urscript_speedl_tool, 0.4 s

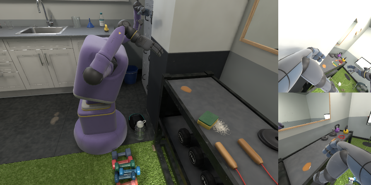R 95 267 797, 58 71 40, 56 2 -83, 61, tips 17 2 106, 26 78 107, 7 78 107. L 48 149 1297, -21 29 -93, -98 -8 19, 83, tips 17 11 104, 26 -92 107, 7 -92 107. Camera 1380, 1 56 83, 100 -2 0

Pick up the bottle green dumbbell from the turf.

speedl(in_tool([-0.044, -0.002, 0.108, 0.33, -0.52, -0.31]), a=5) # right
rq_move(67) # right
set_thumb([0.000, 0.000, 0.000]) # right
set_index([0.000, 0.000, 0.000]) # right
set_middle([0.000, 0.000, 0.000]) # right
speedl(in_tool([0.000, 0.000, 0.000, 0.00, 0.00, 0.00]), a=5) # left
rq_move(0) # left
set_thumb([0.000, 0.000, 0.000]) # left
set_index([0.000, 0.000, 0.000]) # left
set_middle([0.000, 0.000, 0.000]) # left
